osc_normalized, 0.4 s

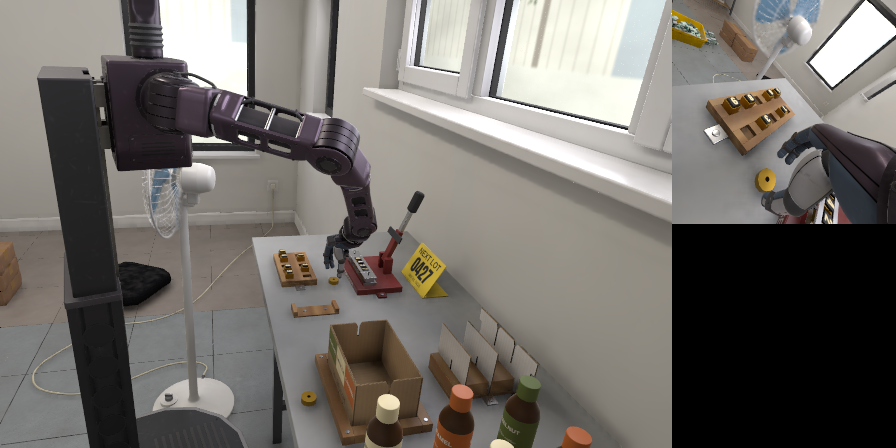R 457 -139 44, 0 0 -100, 2 100 0, 42, tips 13 12 104, 20 67 106, 5 67 105, -9 34 55, -18 33 50. Base. Camera -94 -1102 612, 46 81 -37, 88 -47 6

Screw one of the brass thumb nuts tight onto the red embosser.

[0.000, 0.001, -0.033, 0.000, 0.000, 0.000, -0.04, 0.000, 0.000, 0.000, 0.000, 0.000, 0.000, 0.000, 0.000, 0.000, 0.000, 0.000, 0.000, 0.000, 0.000, 0.000, 0.000, 0.000, 0.000]
